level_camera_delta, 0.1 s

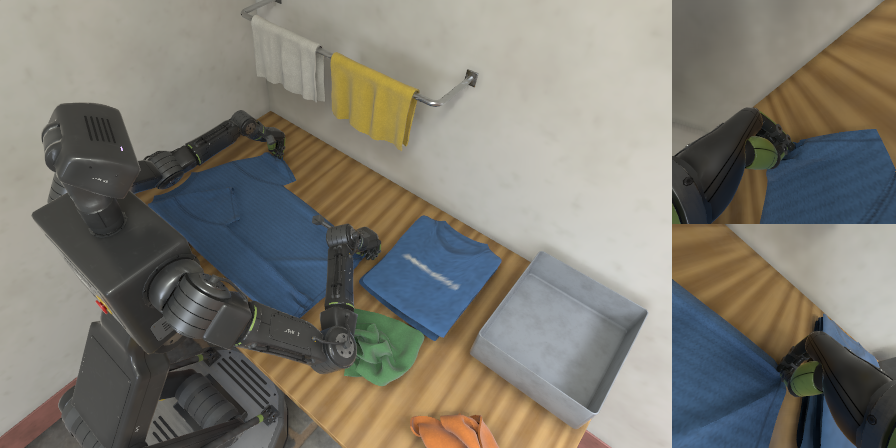R 71 1108 822, 1 100 3, 66 -3 75, 0, tips 11 50 119, 18 56 125, 2 57 126, -13 50 122, -28 52 109. L -212 1098 1250, 1 100 0, -66 0 -75, 0, tips 14 -55 119, 23 -50 125, 4 -51 125, -12 -53 122, -27 -54 109. Base. Camera 1924, 0 76 65, 100 0 0

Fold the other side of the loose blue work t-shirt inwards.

R501502499500500500500t508523487i502480491m502488495r500500500l500500500 L500492500500500500512t501522506i499490501m500492501r500493499l500492500 B500500500
